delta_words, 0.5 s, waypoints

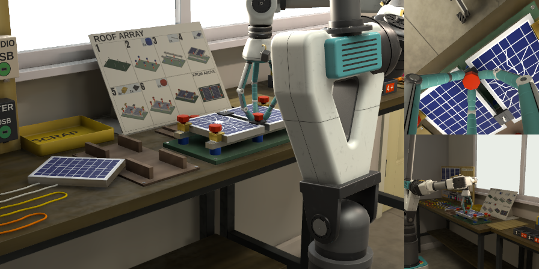R 142 455 1687, -1 100 0, -91 0 41, 27, tips 0 -20 198, 16 10 199, -18 11 199. Base. Camera 525, 0 29 96, 100 0 0

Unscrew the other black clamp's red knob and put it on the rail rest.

R right 1 up 2 near 1 ccw 8 open 5t500498500i502501500m498502500 B500500500
